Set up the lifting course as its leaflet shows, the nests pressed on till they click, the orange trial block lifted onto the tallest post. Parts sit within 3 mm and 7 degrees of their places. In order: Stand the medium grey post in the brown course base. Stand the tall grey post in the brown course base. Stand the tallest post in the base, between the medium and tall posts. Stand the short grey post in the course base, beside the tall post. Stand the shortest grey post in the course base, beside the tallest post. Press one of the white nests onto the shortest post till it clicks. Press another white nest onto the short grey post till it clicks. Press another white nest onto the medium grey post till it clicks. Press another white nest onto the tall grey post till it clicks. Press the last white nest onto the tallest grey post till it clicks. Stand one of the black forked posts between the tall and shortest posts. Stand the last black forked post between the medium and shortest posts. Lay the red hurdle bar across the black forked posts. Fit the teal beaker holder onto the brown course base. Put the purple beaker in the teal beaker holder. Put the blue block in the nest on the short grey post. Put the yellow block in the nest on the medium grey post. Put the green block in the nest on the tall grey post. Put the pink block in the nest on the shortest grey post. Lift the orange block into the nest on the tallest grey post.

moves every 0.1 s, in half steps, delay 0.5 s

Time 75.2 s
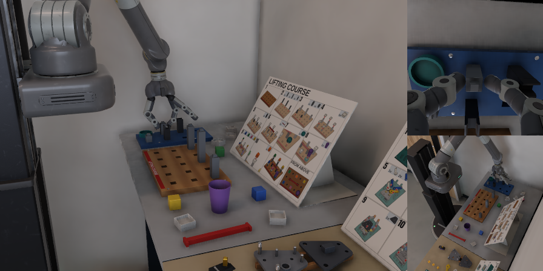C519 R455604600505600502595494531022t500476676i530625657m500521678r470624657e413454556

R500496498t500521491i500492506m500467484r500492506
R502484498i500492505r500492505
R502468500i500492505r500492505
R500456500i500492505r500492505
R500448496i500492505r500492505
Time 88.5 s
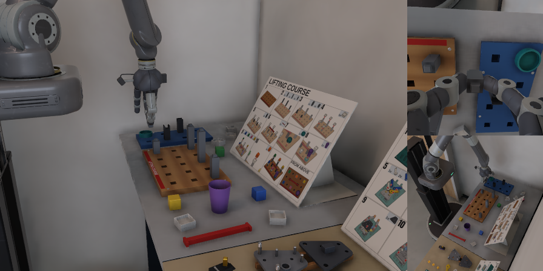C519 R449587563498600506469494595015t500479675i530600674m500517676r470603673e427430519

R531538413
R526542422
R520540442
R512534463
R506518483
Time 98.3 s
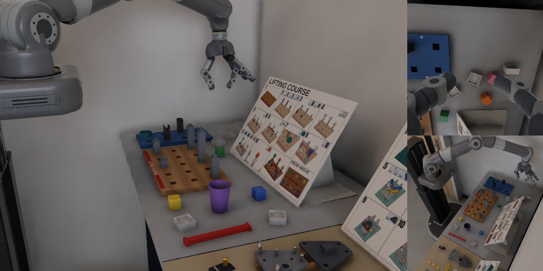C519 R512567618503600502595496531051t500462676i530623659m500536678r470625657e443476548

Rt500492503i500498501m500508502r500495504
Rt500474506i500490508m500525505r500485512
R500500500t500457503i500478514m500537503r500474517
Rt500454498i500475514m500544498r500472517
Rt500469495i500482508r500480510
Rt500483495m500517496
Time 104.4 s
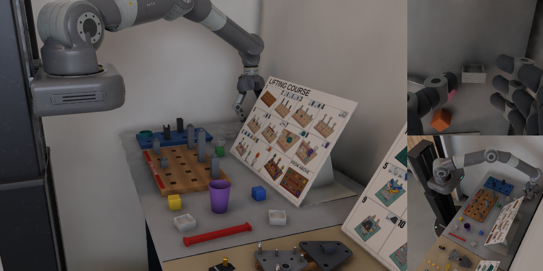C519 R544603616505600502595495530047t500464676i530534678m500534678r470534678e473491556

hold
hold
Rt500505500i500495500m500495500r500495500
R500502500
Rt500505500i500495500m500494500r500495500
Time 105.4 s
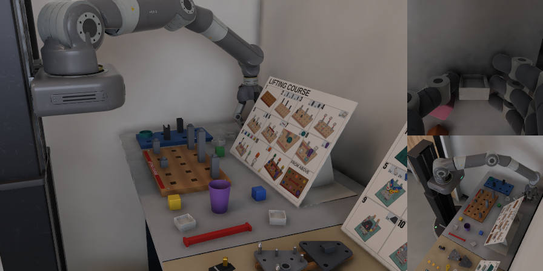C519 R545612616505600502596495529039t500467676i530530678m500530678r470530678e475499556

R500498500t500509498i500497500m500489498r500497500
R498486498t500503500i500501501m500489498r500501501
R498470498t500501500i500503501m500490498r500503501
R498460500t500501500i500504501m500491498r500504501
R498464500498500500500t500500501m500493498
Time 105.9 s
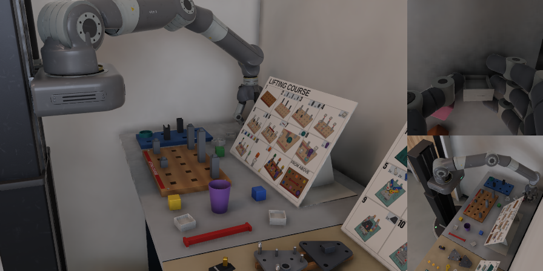C519 R545612616505600502596495529033t500475674i530521676m500531679r470521676e475499556

R498464500i500503501r500503501
R498466500t500501500
R500478500t500501499m500496499
R500494498t500501499i500501500r500501500
Ri500501500r500501500
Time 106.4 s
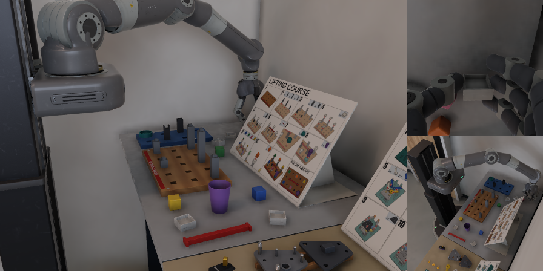C519 R544605616505600502596495529034t500473675i530523677m500530679r470523677e474494556

hold
R500496500t500503499m500495499
R500482498500496500500t500504499i500499500m500494499r500499500
R503470492500492500500t500505499
R510478479498476500500
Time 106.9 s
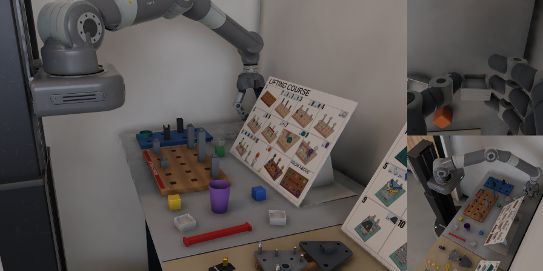C519 R544600616505600501596495529035t500470676i530525678m500529678r470525678e473490556

R516498467498460500500t500504499m500495499
R520510466498452500500t500503499m500495499
R516514467498450500500t500502499i500501500m500496499r500501500e513492487
R515514469498448500500t500501500
R513514471498448500500
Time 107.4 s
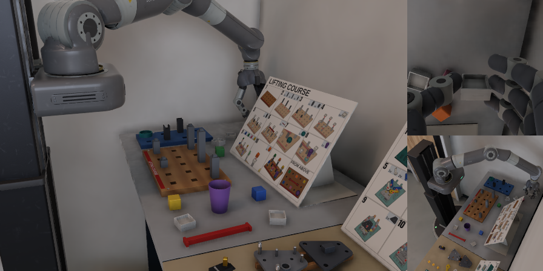C519 R545596615505600501594495534034t500471676i530525678m500528678r470525678e473487556

R515516471498448498500m500495499
R515518471498448498500t500503499
R513520473498452498500
R513524475498456498500
R510522479498466498500
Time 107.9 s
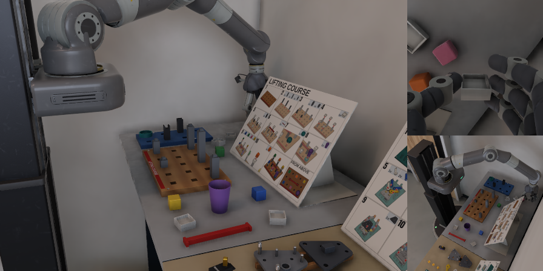C519 R549599606505600502568496573035t500470676i530525678m500529679r470525678e477483552

R506520485500476500500
R503512492500488500500
hold
Rr500499500
R500498500
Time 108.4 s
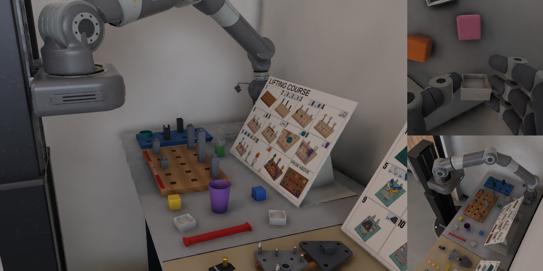C519 R553604599506600502528496596034t500470676i530526678m500528679r470525678e483482546

R500500500
R500512500
R500524502
R502524500m500496499
R502518500r500501500
R500510500
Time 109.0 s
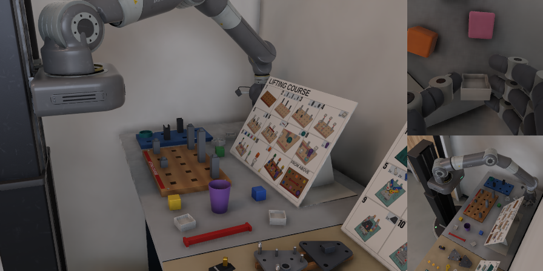C519 R554607598506600503520496598034t500470676i530526678m500528679r470525678e484483545

R500502500
hold
hold
hold
Rt500501500m500499500
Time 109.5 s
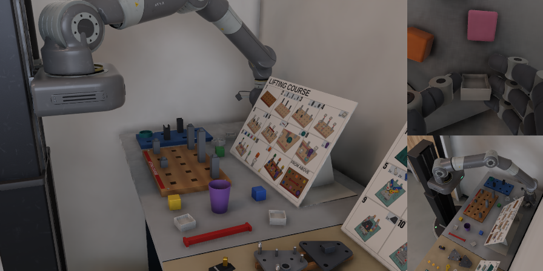C519 R554611598505600503520496598034t500470676i530526678m500528679r470525678e485487546

Rt500499500i500501500m500501500r500501500
Rt500498500i500503500m500502500r500502500
Rt500496500i500504500m500503500r500504500
Rt500495500i500505500m500504500r500505500
Rt500489499i500511500m500510499r500512500
Rt500491499i500510500
Rt500493500
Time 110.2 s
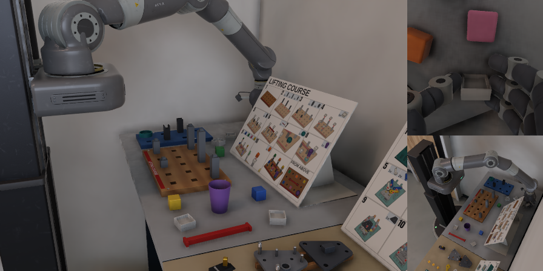C519 R554612598506600503520496598036t500470676i530526678m500529679r470526678e485487546

Rr500504500
hold
Ri500501500
hold
hold
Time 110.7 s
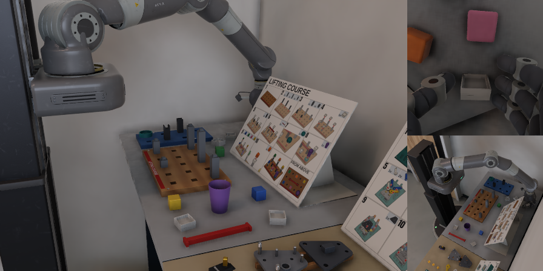C519 R554612598506600503520496598056t500460675i530538678m500539678r470538678e485487546

R500476500
R500454500
R500446500
R498454498
R500472500
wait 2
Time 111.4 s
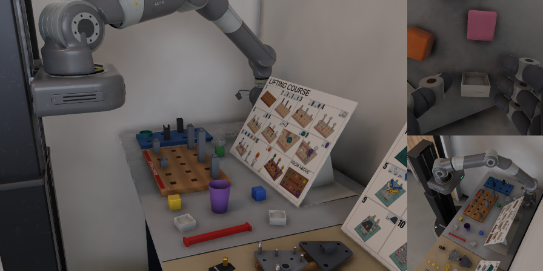C519 R554608598506600503520496598059t500458676i530540678m500540678r470540678e485486545

hold
R496476496
R493448493
R487422491
R483408486
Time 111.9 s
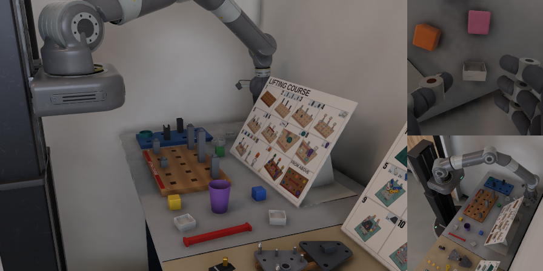C519 R554600598506600503520496598059t500458676i530540678m500540678r470540678e484479544

R483398486
R484396484
R484398484e466436480
R484404484e466444482
R485422488
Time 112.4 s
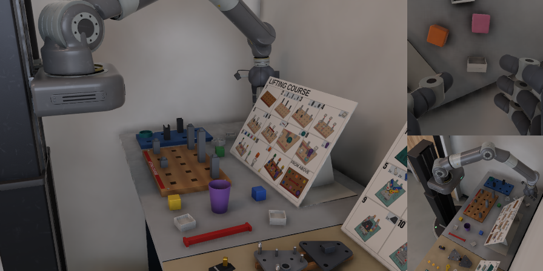C519 R552588596506600503520496598059t500458676i530540678m500540678r470540678e481471542

R489444491
R497472494
R500492498
hold
R500500500
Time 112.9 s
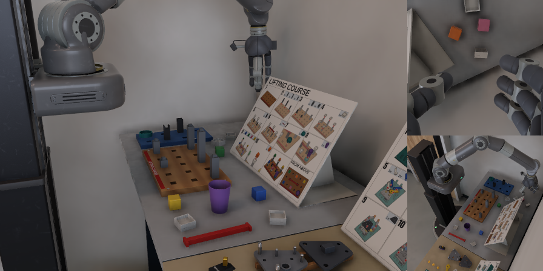C519 R547561592506600503520495598059t500458676i530540678m500540678r470540678e472451536

Ri500501501
Rt500493502i500513503m500507502r500513503
Rt500476505i500535503m500523504r500536503
Rt500460503i500557494m500537503r500559493
Rt500458498i500566479m500536499r500559484
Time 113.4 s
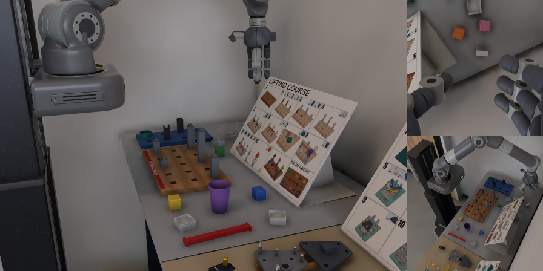C519 R546555591506600503520496598059t500458676i530540678m500540678r470540678e470447534

Ri500547478m500528496r500540484
Rr500522487
Rt500493497i500510491r500515489
hold
Rt500502499m500496500
Rt500511500i500502499m500488500
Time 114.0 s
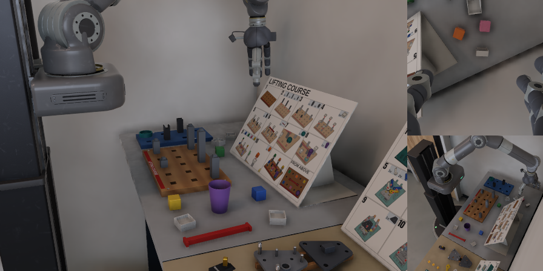C519 R546555591506600503520496598130t500422680i530598675m500575682r470597675e470447534

R500498500t500511500
R500496500t500510499m500490499
R500496500t500508499m500490499
R498496500t500507499m500489499
R500496500t500506500m500489500
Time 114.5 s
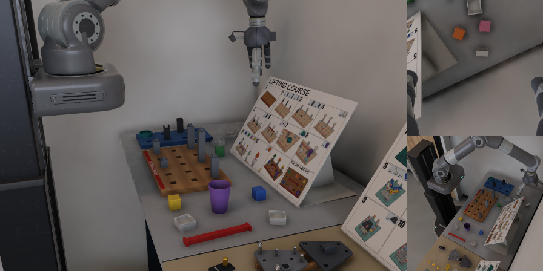C519 R546555591506600503520496598152t500409676i530624657m500589679r470624658e470447534

R500496500t500507500m500488500
R500496498t500507500m500487500
R500494498t500508500m500488500
R500494500t500509500m500488500
R500494500t500509500m500488500
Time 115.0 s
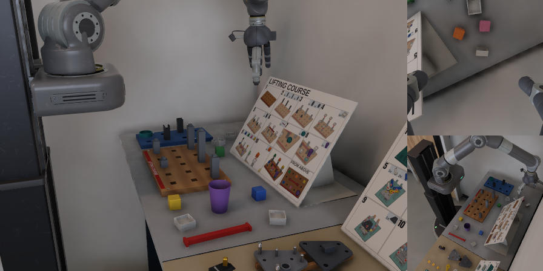C519 R546554591506600503520496598122t500424676i530625657m500570678r470624657e470447534

R500494500t500509500m500488500
Rt500510500m500488500
R500496500t500510500m500495500
R500494500t500510500m500496500
Rt500511500m500498500
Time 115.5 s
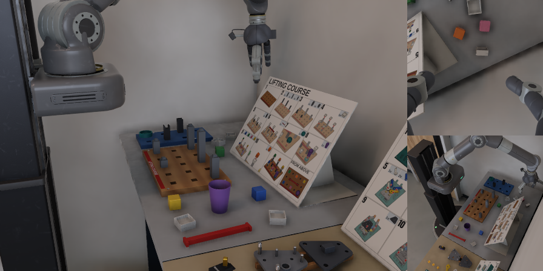C519 R546553591506600503521496598094t500434676i530625657m500551678r470624657e470447534

R500496500t500511500
R500496500t500507500
R500496500t500506499i500498502m500487498r500498502
R500496500t500503500i500499500m500499500r500500499
Rt500507499i500499501m500493499r500499500
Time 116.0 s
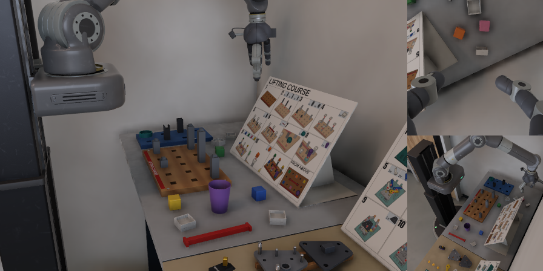C519 R546552591506600503520496598067t500448676i530625657m500538678r470624657e469446534

Rt500503500i500502498m500506501r500501499
Rt500502500r500503497
Ri500503497r500503497
Rr500505496
Rr500503497
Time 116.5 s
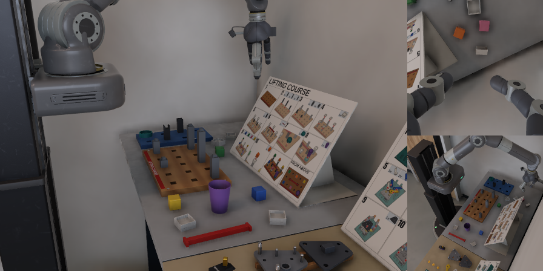C519 R546551591506600503520496598049t500458676i530624658m500530677r470624658e469446533

Ri500503497 B499500500
Rr500505496 B490500500
Rr500503497 B475500500
B461500500
Rr500505496 B455500500
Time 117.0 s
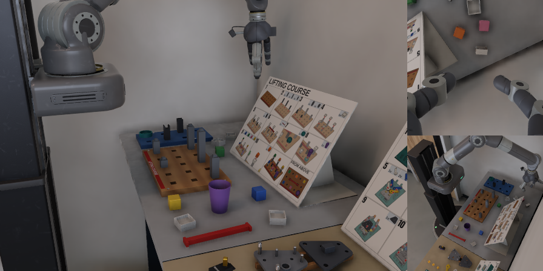C519 R546551591506600503520496598051t500462676i530622659m500536678r470621661e469446533

R498498498r500505496 B456500500
B465500500
B480500500
hold
Rr500501499
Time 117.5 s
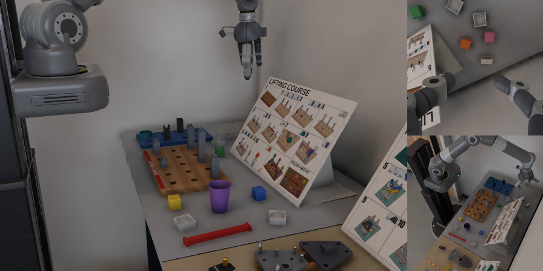C519 R534551587505600503520496598051t500462676i530622659m500536678r470619662e460446530

hold
hold
hold
hold
hold
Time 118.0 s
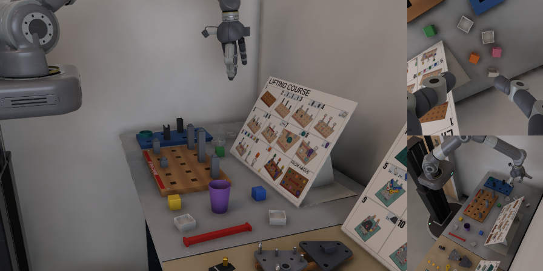C519 R523551583506600503520496598051t500462676i530622659m500536678r470624657e445446525

hold
R502502500
R511516505498500496500
R523534511499500492500
R534552518498500486500
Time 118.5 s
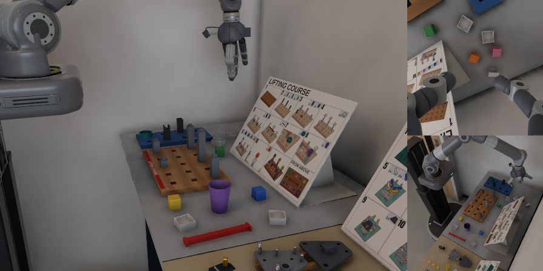C519 R523551583506600503520496598051t500462676i530622659m500536678r470625657e446446525

R544566523496500479500
R547574527495500471500
R547576527494500467500
R545574527494500465500
R546574525494500465500
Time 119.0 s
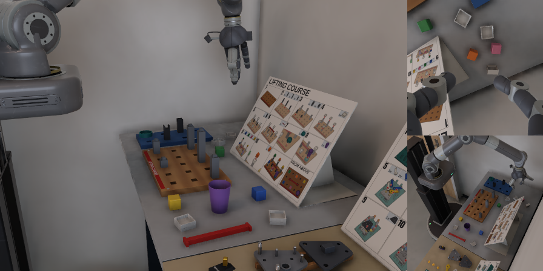C519 R526556585510600502520496598051t500462676i530622659m500536678r470625657e447448527

R546576525494500465500
R546580525494500465500
R544580525495498469500
R540574520497498474500
R529562513498498480500
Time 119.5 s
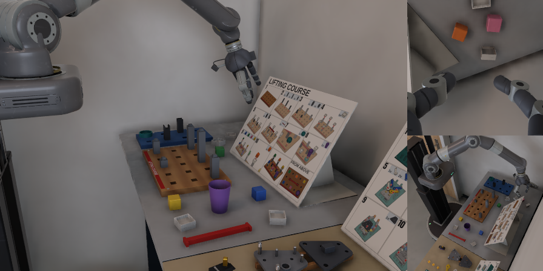C519 R540576591535593495520497598051t500462676i530622659m500536678r470625657e446464540

R515546510499498488500
R507522507
R502506502500500496500
hold
hold
